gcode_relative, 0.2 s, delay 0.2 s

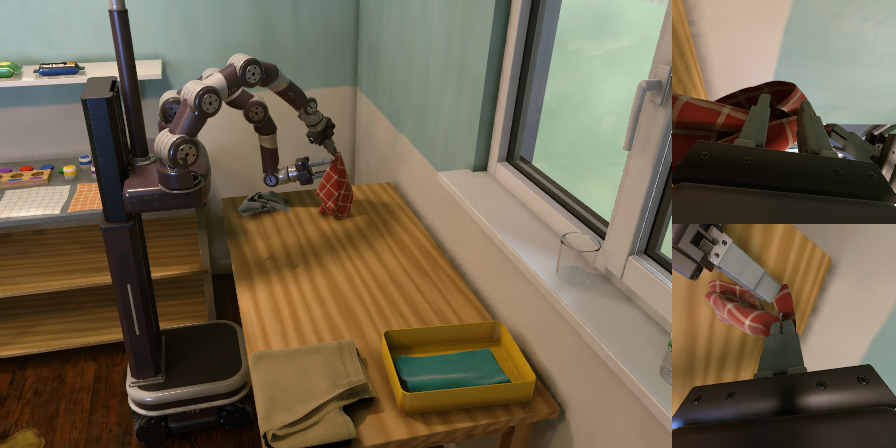R 587 88 261, 47 26 -85, 69 49 53, 2. L 591 128 175, 93 -30 23, -22 7 97, 34. Base. Camera 109 -1863 1074, 22 85 -49, 97 -24 1

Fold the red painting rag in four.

T1 G91 G1 X0.0 Y0.0 Z0.0 A0.0 B0.0 C0.0 S0.0
T2 G91 G1 X7.2 Y-2.9 Z2.5
